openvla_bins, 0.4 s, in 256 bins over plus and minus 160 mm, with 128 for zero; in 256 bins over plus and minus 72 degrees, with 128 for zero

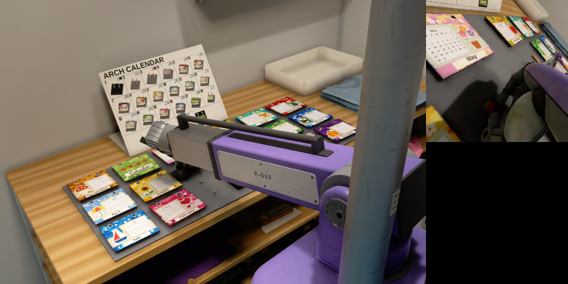R -72 94 1370, 9 84 54, 60 -48 64, 2, tips 18 31 104, 18 62 105, 7 34 80, -8 29 72, -17 31 64. Base. Camera 785, -6 -86 -51

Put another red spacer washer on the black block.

149 100 113 128 130 130 0 128 128 128 128 128 128 128 128 128 128 128 128 128 128 128 128 128 128
